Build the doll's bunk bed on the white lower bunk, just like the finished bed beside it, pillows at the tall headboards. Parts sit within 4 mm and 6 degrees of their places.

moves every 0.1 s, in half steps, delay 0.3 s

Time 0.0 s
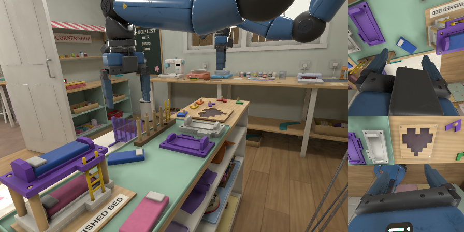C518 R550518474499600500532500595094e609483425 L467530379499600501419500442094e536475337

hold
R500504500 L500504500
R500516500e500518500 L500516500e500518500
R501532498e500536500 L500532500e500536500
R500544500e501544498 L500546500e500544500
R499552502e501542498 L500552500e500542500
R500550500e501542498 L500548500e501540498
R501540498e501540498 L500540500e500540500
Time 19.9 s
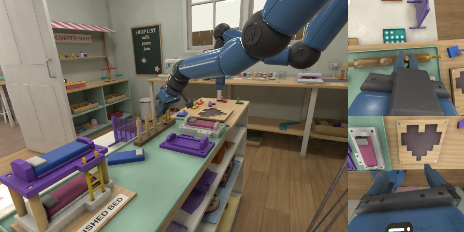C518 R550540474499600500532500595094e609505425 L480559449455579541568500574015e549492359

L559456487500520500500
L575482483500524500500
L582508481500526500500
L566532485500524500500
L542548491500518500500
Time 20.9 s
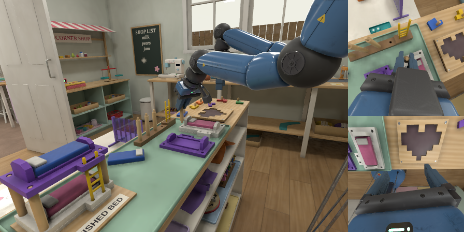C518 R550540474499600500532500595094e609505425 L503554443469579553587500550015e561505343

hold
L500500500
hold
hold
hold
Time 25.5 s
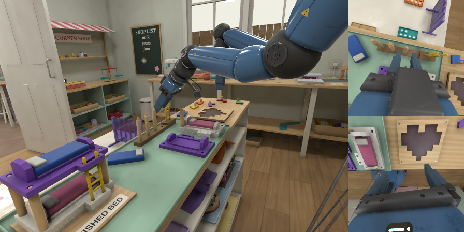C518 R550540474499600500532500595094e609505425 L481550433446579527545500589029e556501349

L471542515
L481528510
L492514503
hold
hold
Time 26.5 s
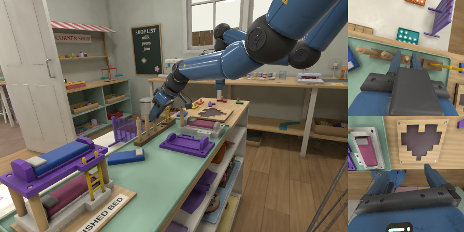C518 R550540474499600500532500595094e609505425 L474561437445579527544500590029e549494357

L500498500
hold
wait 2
L500486500
L502470501500502500500
L510446506500510500500
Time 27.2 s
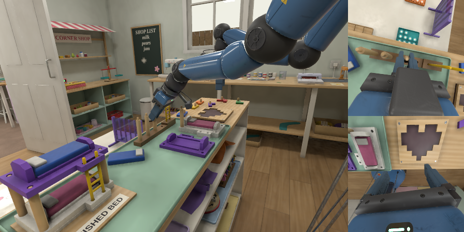C518 R550540474499600500532500595094e609505425 L474561437445579527544500590015e549493357

L524428512500520500500
L549432529500530500500
L571450546500536500500
L586472556500540500500
L594492560500542500500
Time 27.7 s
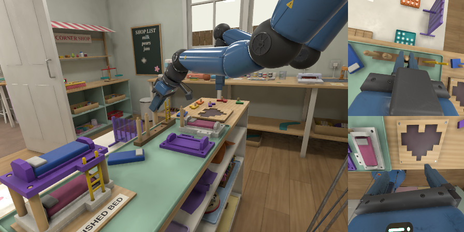C518 R550540474499600500532500595094e609505425 L476549439448579531551500586015e551496354

L597508559500542500500
L592520556500540500500
L574540543501536498500
L550554527501530498500
L525550514500518500500
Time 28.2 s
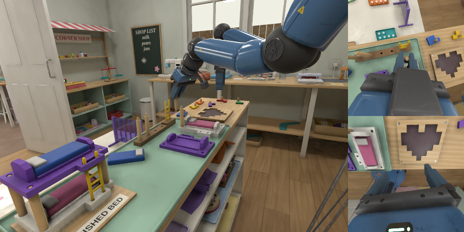C518 R550540474499600500532500595094e609505425 L503544455464579549582501557015e559499354

L507534504
L500516500
hold
hold
hold
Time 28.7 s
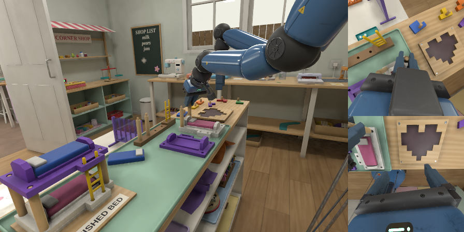C518 R550540474499600500532500595094e609505425 L512555460474579555591500541015e560498355

hold
L500500500
L500504500
L501506498
L501508498
L500510500
L500510500
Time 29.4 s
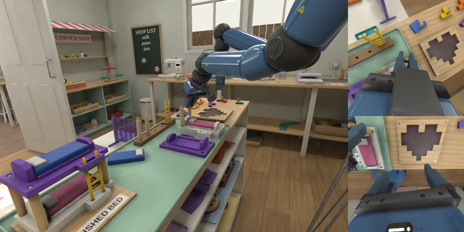C518 R550540474499600500532500595094e609505425 L512556460474579555591500542015e560498356

L500510500
L500510500
L500506500
hold
hold
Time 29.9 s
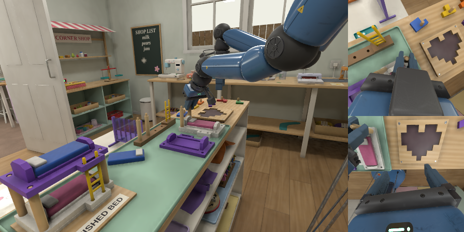C518 R550540474499600500532500595094e609505425 L512559460474579555591500542015e560498356

hold
hold
L500498500500500500514
hold
hold
L501500498
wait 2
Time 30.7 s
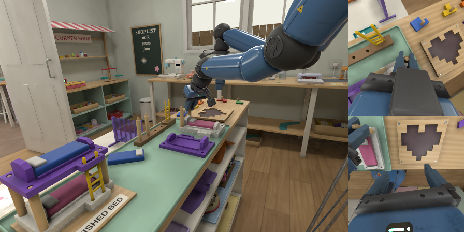C518 R550540474499600500532500595094e609505425 L512559460474579555591500542022e559498356

L501496498
L502486494
L503470487
L505450475500496500500
L501438462500488500500
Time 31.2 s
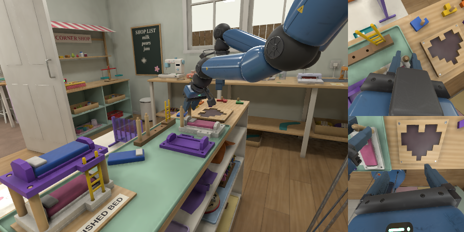C518 R550540474499600500532500595094e609505425 L512559460474579555591500542029e560499355

L486434449498476499500
L464440440498468499500
L441458436500464500500
L424478435498460499500
L416492435498460499500
